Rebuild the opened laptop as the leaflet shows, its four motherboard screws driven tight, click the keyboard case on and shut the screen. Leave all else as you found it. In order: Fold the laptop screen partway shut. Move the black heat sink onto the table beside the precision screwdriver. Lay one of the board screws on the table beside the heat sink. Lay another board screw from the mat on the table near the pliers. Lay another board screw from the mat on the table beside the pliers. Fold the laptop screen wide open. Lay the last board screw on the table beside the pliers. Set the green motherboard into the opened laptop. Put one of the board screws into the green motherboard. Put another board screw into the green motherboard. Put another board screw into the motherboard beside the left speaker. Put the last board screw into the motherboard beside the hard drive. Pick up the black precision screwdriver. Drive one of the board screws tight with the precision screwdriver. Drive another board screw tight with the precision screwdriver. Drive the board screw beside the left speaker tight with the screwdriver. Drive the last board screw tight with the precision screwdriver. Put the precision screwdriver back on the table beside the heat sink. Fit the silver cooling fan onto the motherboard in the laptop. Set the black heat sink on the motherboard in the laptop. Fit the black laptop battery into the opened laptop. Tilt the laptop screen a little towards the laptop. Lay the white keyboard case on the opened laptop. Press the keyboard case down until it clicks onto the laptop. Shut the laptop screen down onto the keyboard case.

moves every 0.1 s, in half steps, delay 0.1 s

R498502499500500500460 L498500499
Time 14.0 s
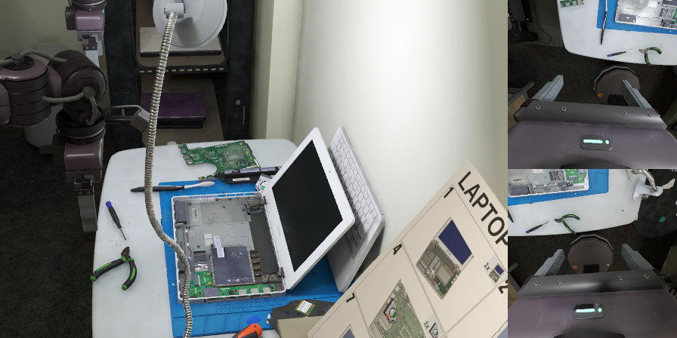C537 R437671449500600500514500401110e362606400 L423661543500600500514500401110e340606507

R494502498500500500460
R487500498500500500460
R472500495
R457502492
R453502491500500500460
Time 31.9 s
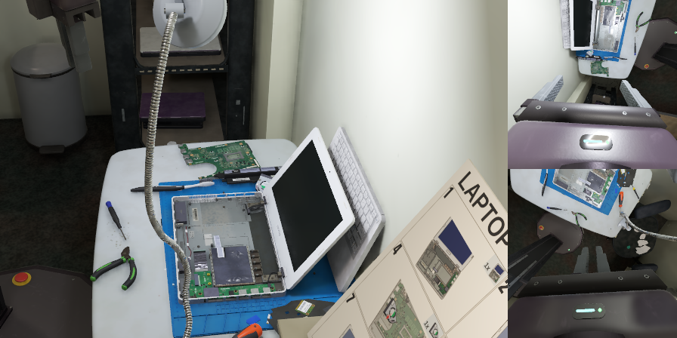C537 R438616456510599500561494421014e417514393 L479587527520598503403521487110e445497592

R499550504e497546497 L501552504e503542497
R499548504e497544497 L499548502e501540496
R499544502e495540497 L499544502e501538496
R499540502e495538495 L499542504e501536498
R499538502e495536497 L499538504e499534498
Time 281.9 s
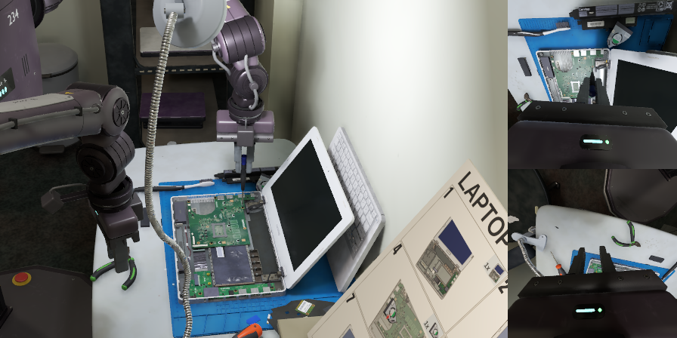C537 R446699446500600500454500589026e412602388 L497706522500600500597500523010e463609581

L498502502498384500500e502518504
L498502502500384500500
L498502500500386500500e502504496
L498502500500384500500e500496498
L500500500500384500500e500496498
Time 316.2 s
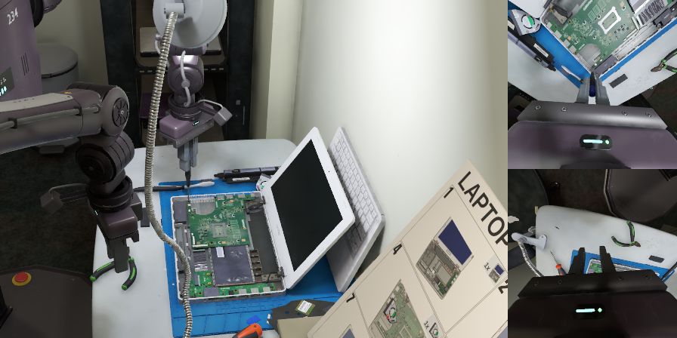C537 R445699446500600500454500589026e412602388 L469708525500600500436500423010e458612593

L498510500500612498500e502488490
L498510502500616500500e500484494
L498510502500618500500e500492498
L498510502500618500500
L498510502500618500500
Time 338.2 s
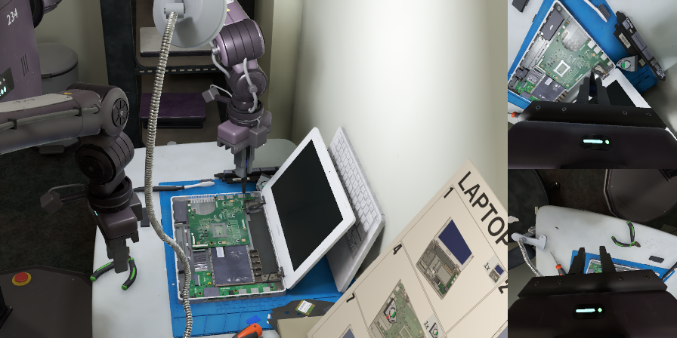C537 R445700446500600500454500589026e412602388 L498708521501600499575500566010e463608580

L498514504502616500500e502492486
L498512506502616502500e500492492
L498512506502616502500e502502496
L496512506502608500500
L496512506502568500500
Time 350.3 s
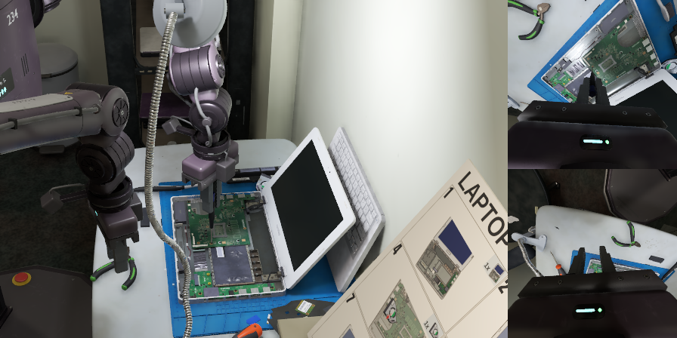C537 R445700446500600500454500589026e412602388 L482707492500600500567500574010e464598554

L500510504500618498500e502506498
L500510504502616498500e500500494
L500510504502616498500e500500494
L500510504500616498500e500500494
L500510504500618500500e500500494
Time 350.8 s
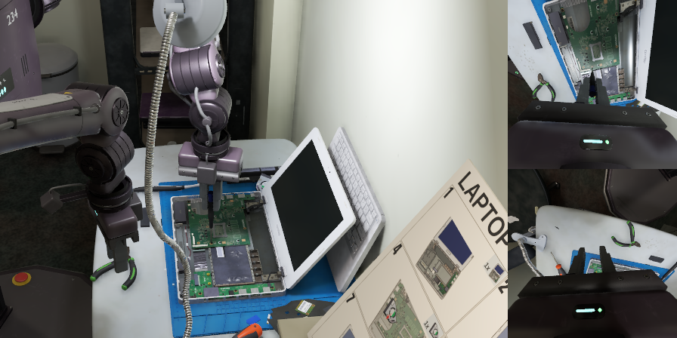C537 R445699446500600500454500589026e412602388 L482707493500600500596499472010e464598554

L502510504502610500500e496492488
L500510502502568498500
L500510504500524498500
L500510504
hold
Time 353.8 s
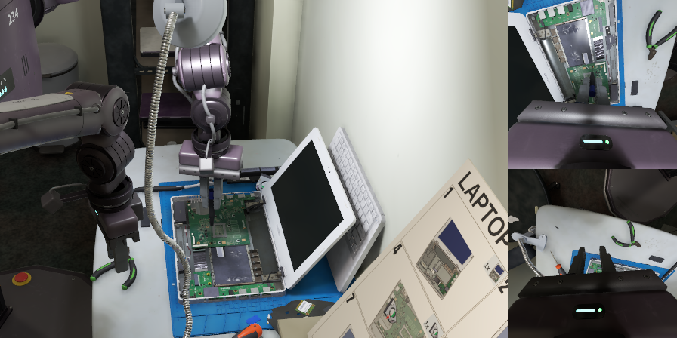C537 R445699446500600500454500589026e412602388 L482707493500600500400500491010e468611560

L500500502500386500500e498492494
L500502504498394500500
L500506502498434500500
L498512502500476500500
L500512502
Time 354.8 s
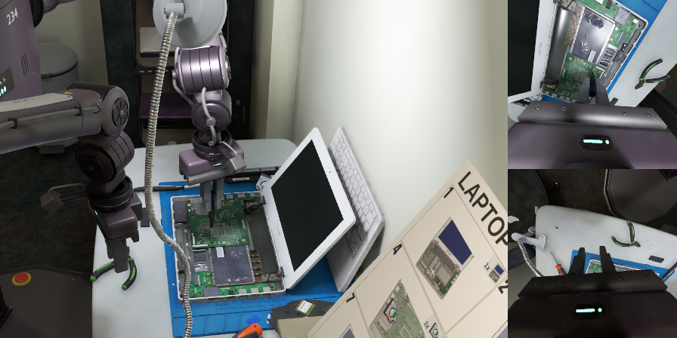C537 R445700446500600500454500589026e412602388 L482707493500600500406500465010e468610559

L498512502500618500500
L498512502500618500500
L498512502500618500500
L498512504500618500500e490468484
L498512504500618500500
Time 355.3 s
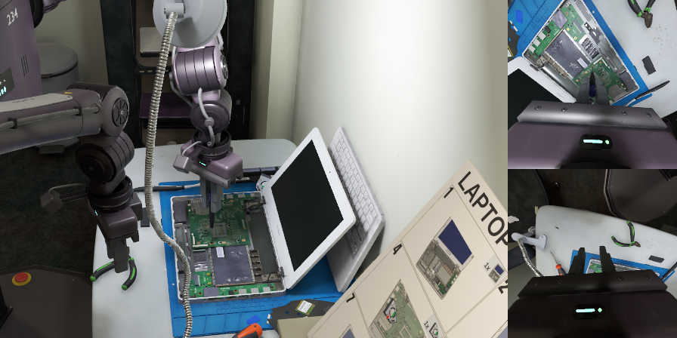C537 R445699446500600500454500589026e412602388 L482708492500600500427500569010e466603556

L498512504500618500500
L498512504500618498500e494486488
L498512504500618498500e500500496
L498510504500618500500e500502496
L500510504500618500500e500502498
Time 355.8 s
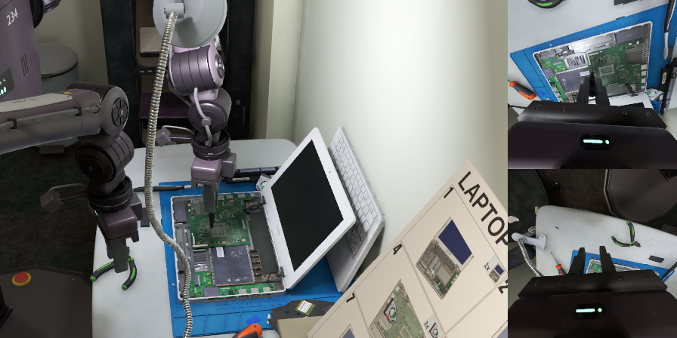C537 R445699446500600500454500589026e412602388 L482708493501600500529500596010e465598554

L500512504500618500500e500502496
L500510504500618500500e500500494
L500510504500618498500e502504498
L500510504500618498500e500502494
L500510504500618498500e500502494
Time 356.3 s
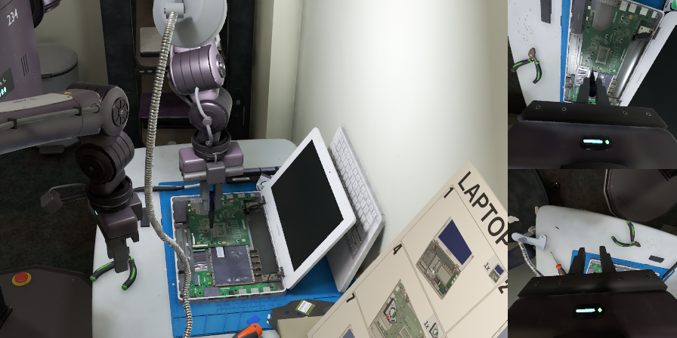C537 R445699446500600500454500589026e412602388 L482708493500600499599500517010e464598554

L500510504502618498500e500500494
L500510504502618500500e500500494
L500510504500610500500e496494488
L500510504500568500500e496492488
hold
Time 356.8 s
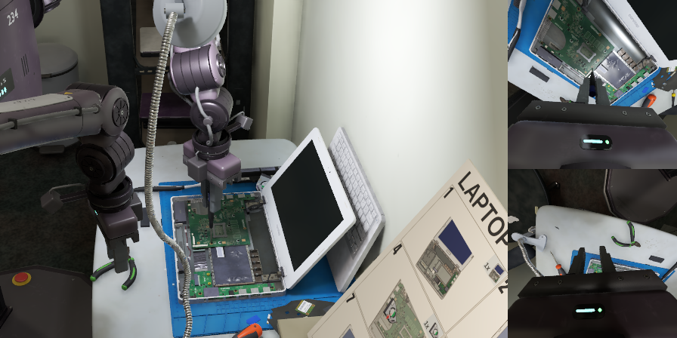C537 R445699446500600500454500589026e412602388 L482708493500600499565499424010e464597554

L500510502500506498500
hold
hold
hold
hold
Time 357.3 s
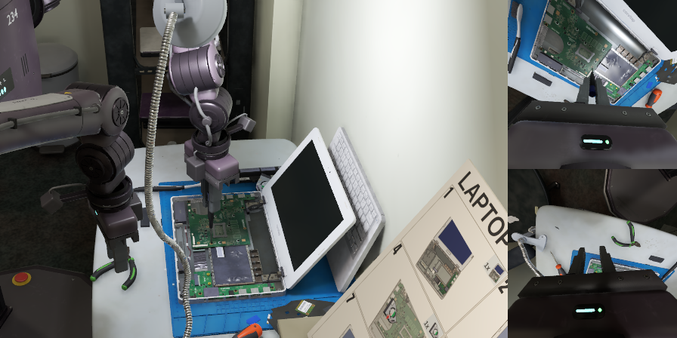C537 R445699446500600500454500589026e412602388 L482708493500600500561499421010e464596553

L500504504
L500498504
L500496502
L498494500500492500500
L498496502500452500500
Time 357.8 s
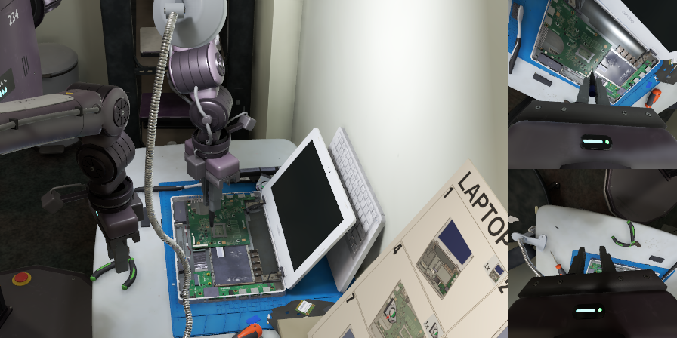C537 R446699446500600500454500589026e412602388 L482707493501600500562499421010e464596553

L498500504500408500500
L498502502500388500500
L500502502498386500500
L498502502498386500500
L498502502500384500500e508526508
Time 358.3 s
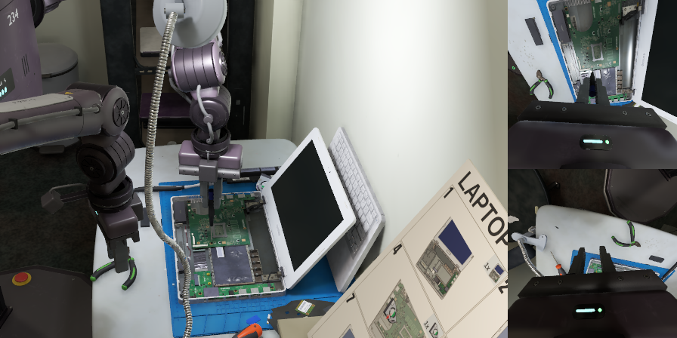C537 R446699446500600500454500589026e412602388 L482706493501600500600499501010e466602557

L498502502500384500500
L498502502498386500500
L500502502498386500500e504522504
L500502502500384500500e502512498
L498500500500384500500e500502494
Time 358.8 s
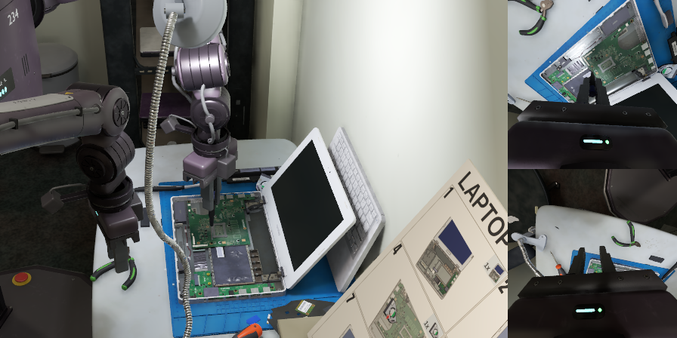C537 R446700446500600500454500589026e412602388 L482706493501600500544500590010e468610561

L498500500500386500500e500498494
L500500500498386500500e500498496
L500502500498384500500e500500496
L498502502498384500500e500498496
L498502502500384500500e500498494
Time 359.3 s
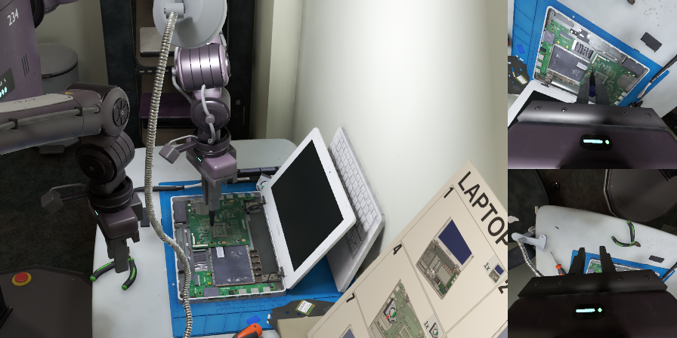C537 R445700446500600500454500589026e412602388 L482706493501600500439501579010e468611561

L500502502500386502500e500498496
L500502502498386502500e500500498
L500500502498384500500e498492494
L498500502500384500500e500498496
L498500502500386500500e500498494
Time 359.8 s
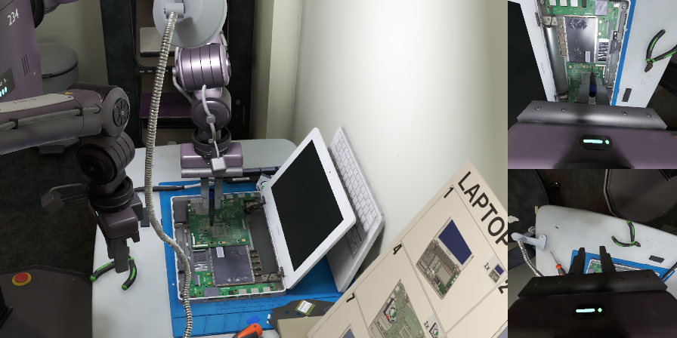C537 R446700446500600500454500589026e412602388 L482706493501600500402500480010e468610561

L500504502500394500500
L500508502500434500500
L500512502500476500500
L500512502
L498510502498508500500
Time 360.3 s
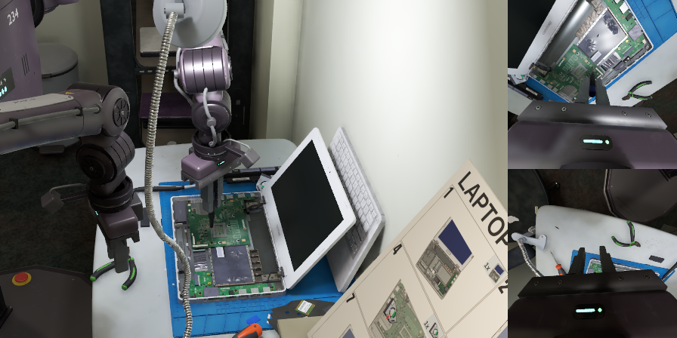C537 R445699446500600500454500589026e412602388 L482708493500600500432501426010e468613561

L498512502498550500500e498488494
L498512500500594500500e496476486
L498512500500614500500e496476488
L498512502500618500500e496482490
L498512502500618500500e496482492
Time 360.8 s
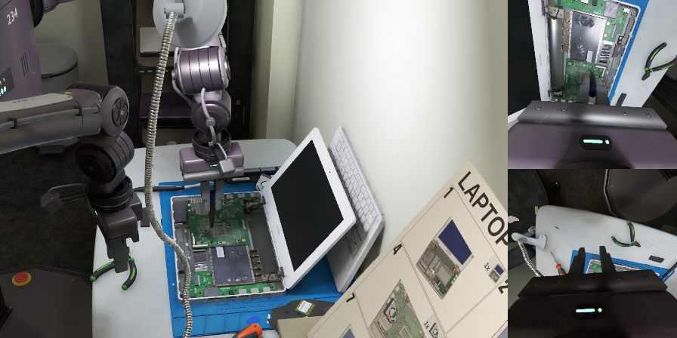C537 R445699446500600500454500589026e412602388 L482708493500600500401500487010e468609559

L496512502500618500500e494476486
L496510502500618500500e492470484
L496510504500618500500e490470482
L498512504500618500500e490470482
L498510504500618500500
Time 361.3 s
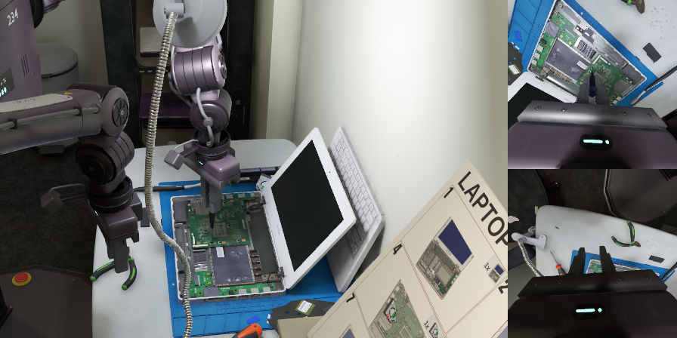C537 R445700446500600500454500589026e412602388 L482708492501600500444501583010e466602556

L498510504500618500500e496490488
L498510504502618500500e498496492
L498510504500618500500e498496492
L498510506500618500500e500502498
L498510506500618498500e502506500
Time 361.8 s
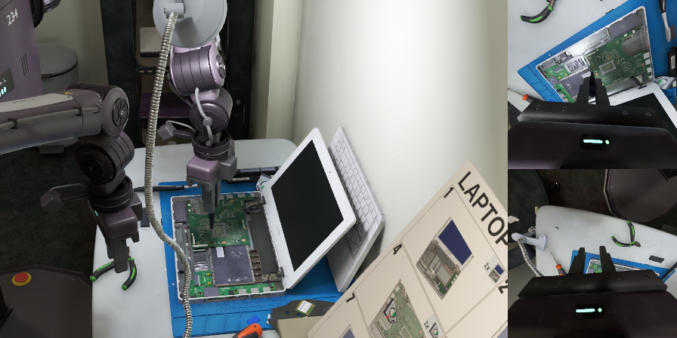C537 R445699446500600500454500589026e412602388 L482708493500600500558500581010e465598554

L500510504500618498500e500500494
L500510504502618500500e500500494
L500510504502618500500e498498490
L500510504500618498500e500502496
L500510504500618498500e500500496
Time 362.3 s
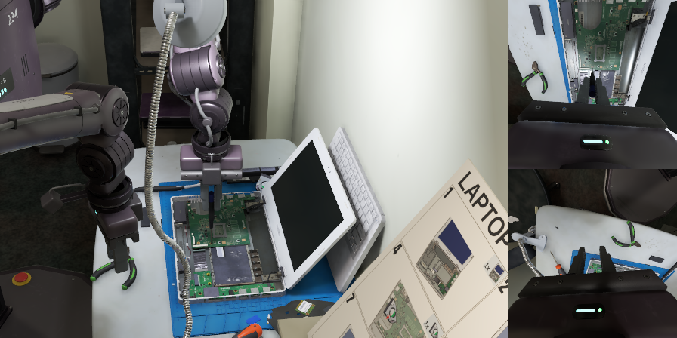C537 R445699446500600500454500589026e412602388 L482708493500600500600500495010e464597553

L500510504500618500500e500502496
L500510504500610500500e498496492
L500510504500568498500e496492488
L500510504502526498500e498498490
Le500502494
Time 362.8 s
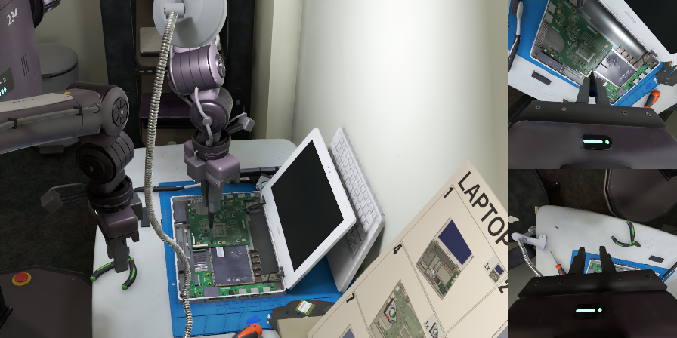C537 R445699446500600500454500589026e412602388 L482708493500600499562499421010e464596553

L500510504
hold
L500504504
L500498504
L500496504
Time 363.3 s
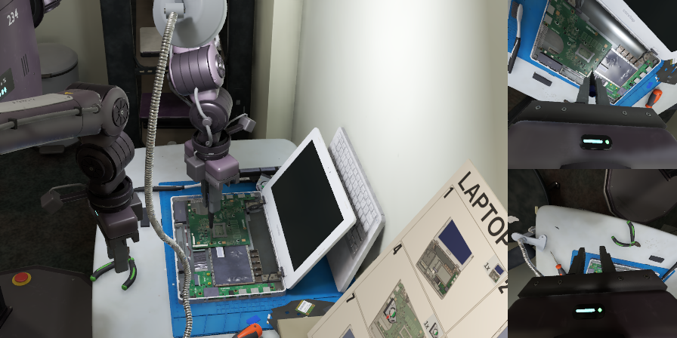C537 R445700446500600500454500589026e412602388 L482708493500600500561500421010e464596553

L498494502500492500500
L498496502498452500500
L498500502498408500500
L498502502500388500500
L500502502500384500500
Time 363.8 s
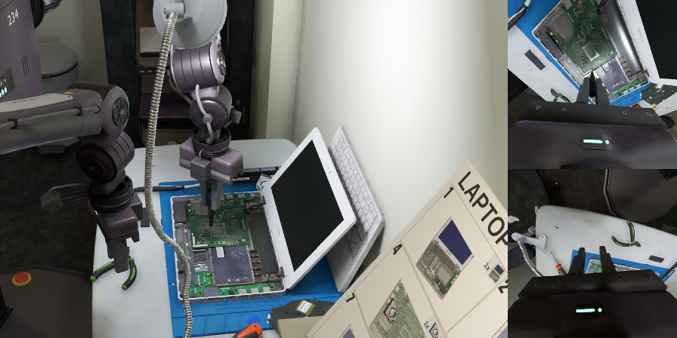C537 R446699446500600500454500589026e412602388 L482706493500600500591499458010e465599556

L498502502498384500500
L498502502498386500500e506522508
L498502502500386500500
L498502502500386500500
L498502502500384500500
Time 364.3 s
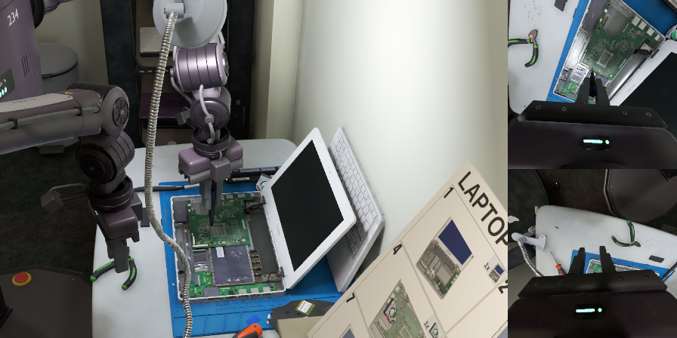C537 R445699446500600500454500589026e412602388 L482706493500600500578500562010e467607559

L498502502500384500500e504518504
L500502502498386500500e500500496
L500500500498386500500e500498496
L498500500500384500500e500498494
L498502500500384500500e500498494
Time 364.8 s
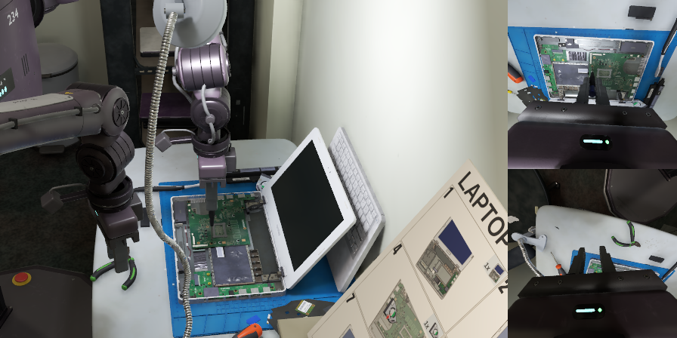C537 R445699446500600500454500589026e412602388 L482706493501600500479501598010e468611561

L500502500500384500500e500496494
L500500502498384500500e500498498
L498502502498386500500e498492494
L498502502500386500500e500500498
L500500502500384500500e500498496
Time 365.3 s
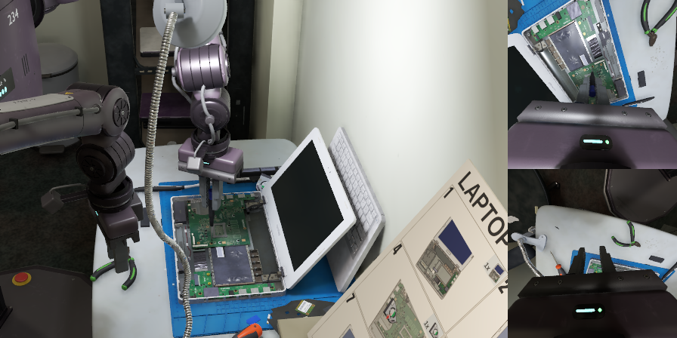C537 R445700446500600500454500589026e412602388 L482707493501600500403501525010e468611561

L500502502498384502500e500498500
L500502502498384500500e500498498
L500502502500392500500
L498506502500434500500e500504496
L500512504
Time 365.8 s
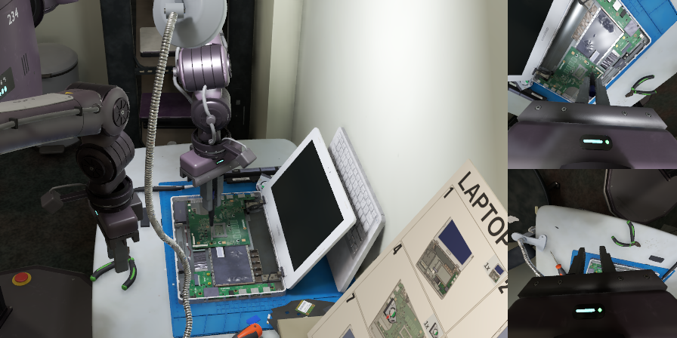C537 R445699446500600500454500589026e412602388 L482707493500600500429500429010e468612561

L500510502
L498510502500508500500
L498512502500550500500
L498512502500594500500
L498512502500612500500e496476488
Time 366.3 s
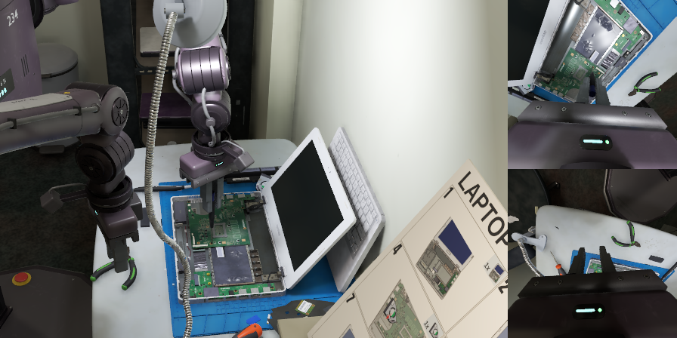C537 R445699446500600500454500589026e412602388 L482708493501600500416501446010e468612560

L498512502500616500500e496478486
L496512502500618500500e496482488
L496512502500618500500e494478484
L496510504500618500500
L498510504500618500500
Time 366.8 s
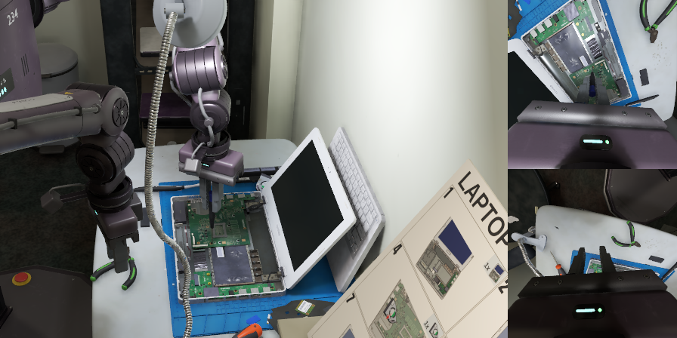C537 R445700446500600500454500589026e412602388 L482708492501600500414501550010e467605557

L498512504502618500500
L498510504502618500500e489468474
L498510504502618500500e492478482
L498510504500618498500e498494492
L498510506500618500500e500500496
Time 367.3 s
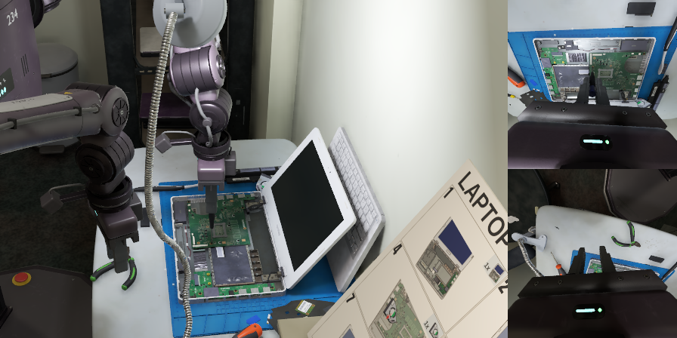C537 R445699446500600500454500589026e412602388 L482708492500600500507500600010e465598554

L500510506500618500500e502506498
L500510504502618498500e500502494
L500510504502618498500e498498492
L500510504500618498500e500502496
L502510504500618500500e500502496
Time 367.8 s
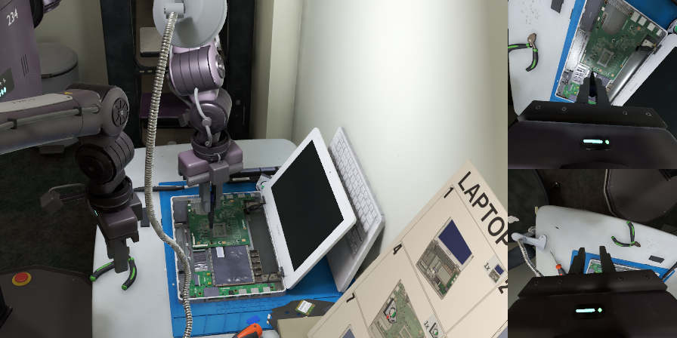C537 R445699446500600500454500589026e412602388 L482708493500600500593500538010e464598554

L502510504500618500500e500502494
L500510504500618498500e500500494
L500510504500618498500e502504496
L500510502500610498500e498498492
L500510502500568498500
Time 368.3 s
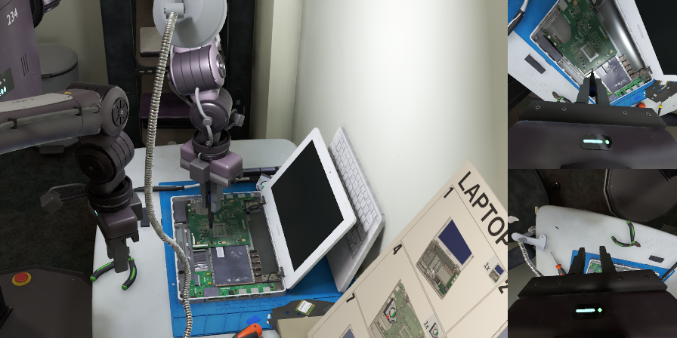C537 R445699446500600500454500589026e412602388 L482708493500600500576500434010e465598554

hold
L500510502500506500500
hold
hold
hold
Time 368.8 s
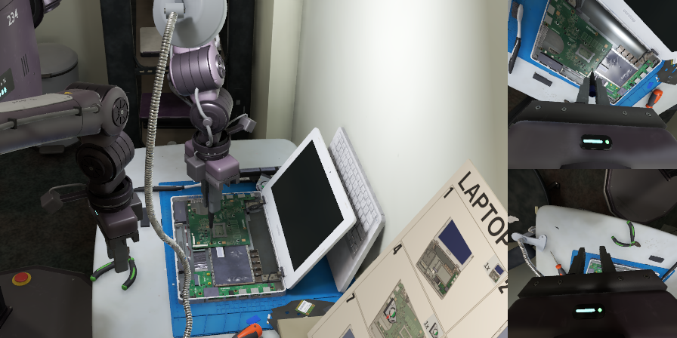C537 R445699446500600500454500589026e412602388 L482708493500600500561500421010e464597553

hold
hold
hold
hold
L500504504
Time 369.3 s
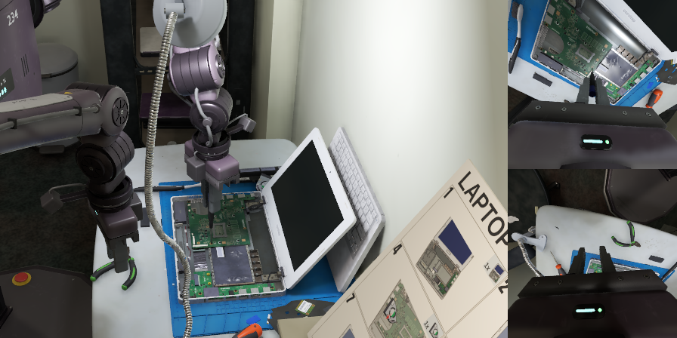C537 R445699446500600500454500589026e412602388 L482708493500600500561500421010e464597553

L500498504
L500496502
L498494500500492500500
L498496502500450500500
L498500504500408500500
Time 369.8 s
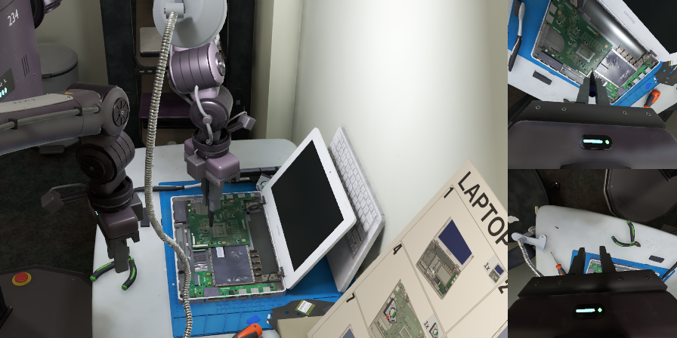C537 R445699446500600500454500589026e412602388 L482707493500600500567500426010e464596554

L498502502500390500500
L500502502498386500500
L498502502498384500500
L498502502500384500500e506520504
L498502502500386500500
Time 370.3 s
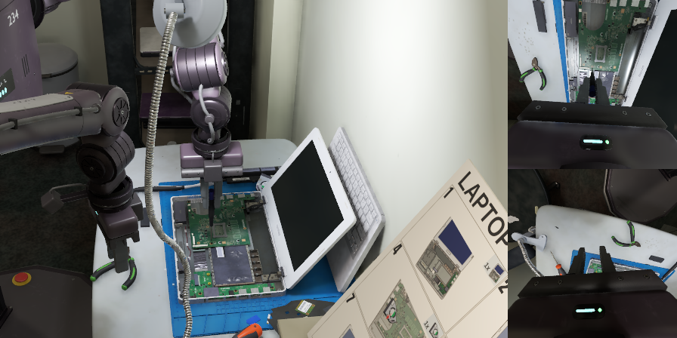C537 R446699446500600500454500589026e412602388 L482707493500600499597500523010e467605559

L498502500500386500500
L500502502500384500500
L500500502500384500500e502510498
L498502502500384500500e500500496
L498500500500386500500e500498496
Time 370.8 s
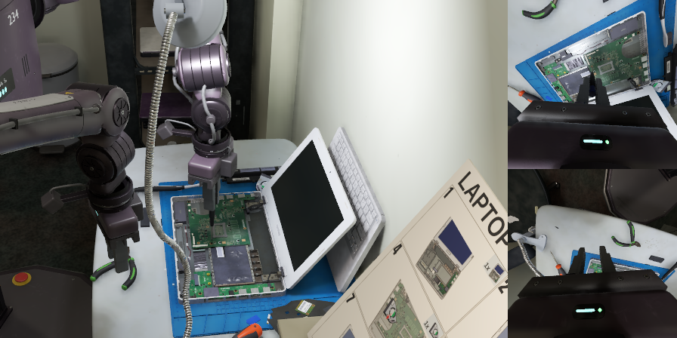C537 R446699446500600500454500589026e412602388 L482706493500600500523500597010e468611561

L498502500500386500500e500498494
L500502500498384500500e500498496
L500502502498384500500e500500498
L500500502500384500500e500498496
L498500502500386500500e500500496
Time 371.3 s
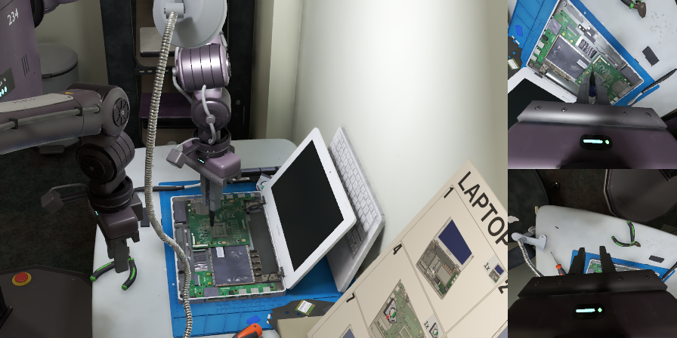C537 R445699446500600500454500589026e412602388 L482707493500600500423501564010e468611561

L498502500500386500500e500496496
L500502502498384500500e500498496
L500500502498384500500e498492494
L498502502498384502500e500500498
L500502502500394500500
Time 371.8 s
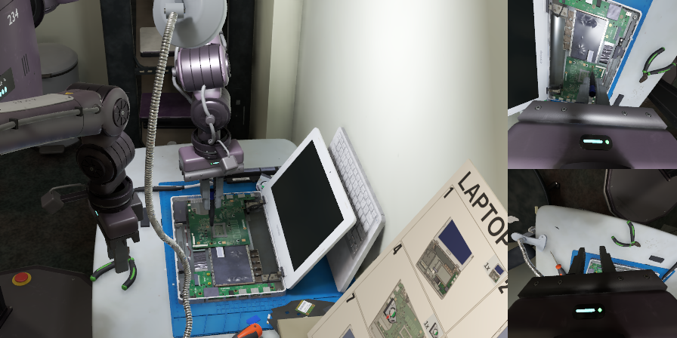C537 R445699446500600500454500589026e412602388 L482707493500600499414500450010e468611561

L500506504500434500500
L498512504500478500500
L500512500
L498512500500508500500
L498510500500550500500e498486492
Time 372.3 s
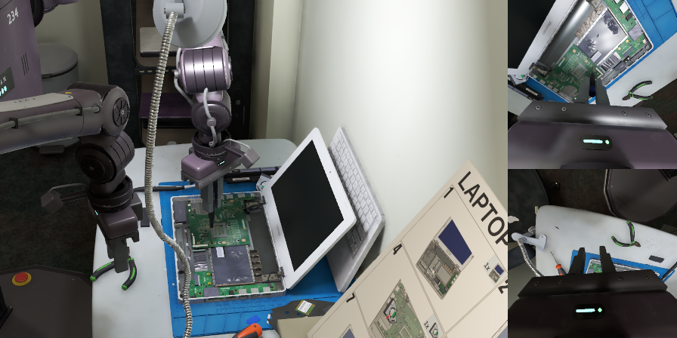C537 R445699446500600500454500589026e412602388 L482708493500600500432501427010e468614561

L498510502498594500500e496476492
L498510502498612500500e494472488
L498510502500618500500e496480488
L498510502500618500500
L496510502500618500500
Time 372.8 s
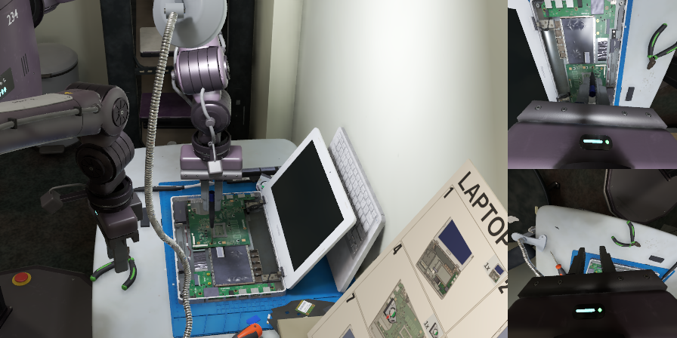C537 R445699446500600500454500589026e412602388 L482708493500600500402500520010e467607558

L496510502500618500500e492472482
L496510504500618500500e490468480
L496510504500618500500e490470480
L498510504500618500500e490472480
L498510504502618500500e494484484
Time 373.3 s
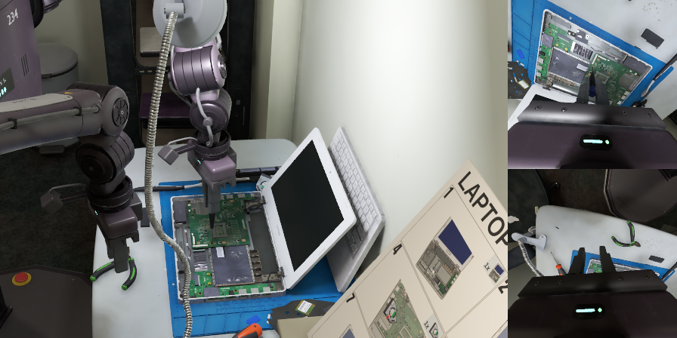C537 R445699446500600500454500589026e412602388 L482708492500600499474501597010e465599554

L498510504502618500500e496490488
L498510506500618500500e498498494
L498510506500618500500e500502498
L498510506500618498500e500502496
L500510504502618498500e502504496
